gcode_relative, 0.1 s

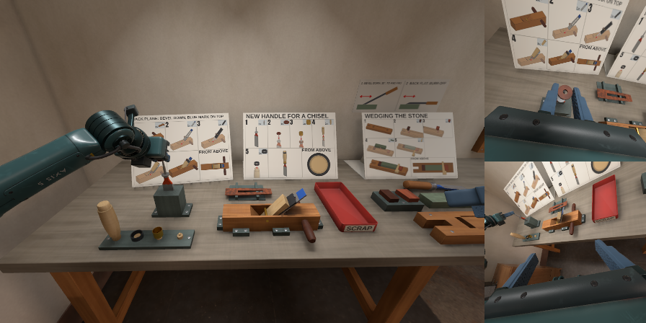R 260 -392 274, 70 37 -61, 10 -90 -43, 110. L 666 106 212, 75 -19 -63, -24 -97 1, 26. Base. Camera 119 -20 452, 87 -19 -45, -22 -98 0

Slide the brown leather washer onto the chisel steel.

T2 G91 G1 X1.1 Y0.0 Z-5.3 A0.0 B0.0 C0.0 S23.2
